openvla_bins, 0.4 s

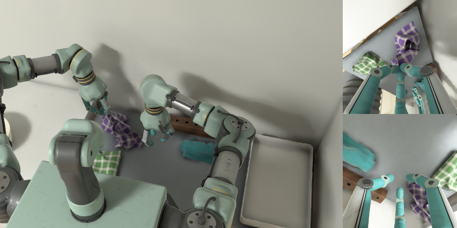R -52 81 1391, 0 65 76, -99 -11 9, 32, tips 0 -24 146, 21 12 147, -21 12 147. L -237 -11 1432, 23 67 70, 26 -74 62, 0, tips 0 9 144, 2 -5 142, -7 -1 143. Camera 1205, 0 -65 -76

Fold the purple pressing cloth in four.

129 127 128 128 128 128 58 128 128 128 128 128 128 128 128 128 129 128 129 128 128 128 34 128 128 128 128 128 128 128 128 128
